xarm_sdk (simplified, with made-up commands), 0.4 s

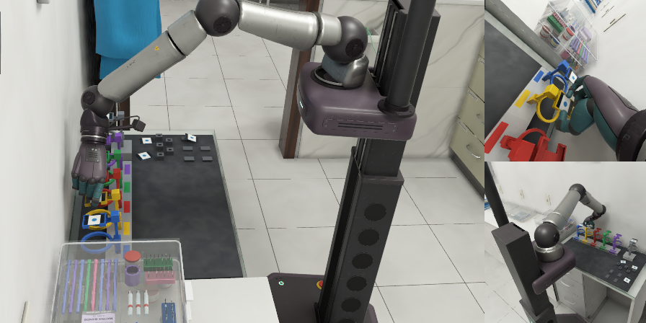R 644 267 920, 10 4 -99, -12 99 3, 18, tips 17 24 106, 17 69 107, 7 45 63, -10 43 57, -22 42 51. Base. Camera 403 1453 1812, -7 -84 -54, -100 2 9
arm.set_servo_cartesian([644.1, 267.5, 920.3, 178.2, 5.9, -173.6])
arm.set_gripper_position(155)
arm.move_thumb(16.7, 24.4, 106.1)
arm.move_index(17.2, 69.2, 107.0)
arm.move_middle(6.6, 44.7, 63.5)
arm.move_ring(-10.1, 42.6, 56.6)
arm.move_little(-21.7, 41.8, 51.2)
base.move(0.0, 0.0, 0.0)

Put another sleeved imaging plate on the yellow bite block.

arm.set_servo_cartesian([643.9, 266.8, 920.4, 178.3, 5.8, -173.5])
arm.set_gripper_position(135)
arm.move_thumb(16.8, 24.4, 107.0)
arm.move_index(17.1, 68.2, 106.9)
arm.move_middle(6.6, 44.7, 63.3)
arm.move_ring(-10.2, 43.4, 56.3)
arm.move_little(-21.7, 41.5, 51.8)
base.move(0.2, 0.0, 0.0)
